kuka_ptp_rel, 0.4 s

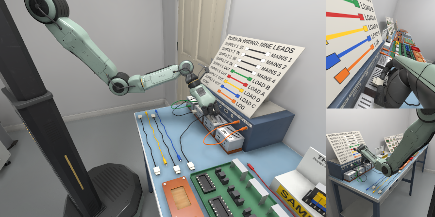R joints 49 28 80 -30 -80 80, 461 -579 90, 30 -18 -94, -56 -83 -2, 7, tips 21 37 128, 26 74 131, 8 53 81, -13 49 72. Torso joints 711. Base. Camera -209 -826 547, 64 55 -53, 63 -77 -4

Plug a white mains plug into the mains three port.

PTP_REL {A1 -3.77, A2 0.07, A3 3.01, A4 -2.60, A5 -4.38, A6 1.60}
GRIP(0.0)
SET_thumb({thumb_x 1.2, thumb_y 0.0, thumb_z -0.5})
SET_index({index_x 1.0, index_y -0.1, index_z -0.7})
SET_middle({middle_x 0.0, middle_y 1.0, middle_z -2.6})
SET_ring({ring_x 0.0, ring_y 0.3, ring_z -1.9})
